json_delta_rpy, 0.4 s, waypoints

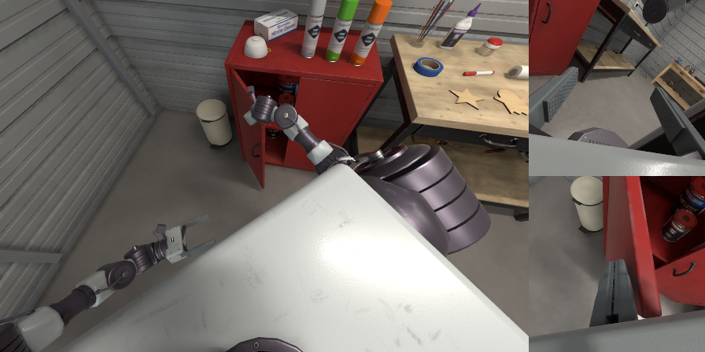R 641 -346 834, 68 -22 -70, -1 -96 29, 0. L 323 61 752, -15 -99 -7, -92 12 37, 104. Camera 107 -36 1407, 38 -26 -89, -57 -82 0

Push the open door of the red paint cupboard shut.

{"right": {"position": {"x": -0.8, "y": -93.4, "z": -3.6}, "rotation": {"roll": 0.9, "pitch": -1.9, "yaw": -6.3}}, "left": {"position": {"x": 0.2, "y": 0.1, "z": 0.0}, "rotation": {"roll": 0.0, "pitch": -0.1, "yaw": 0.0}}}
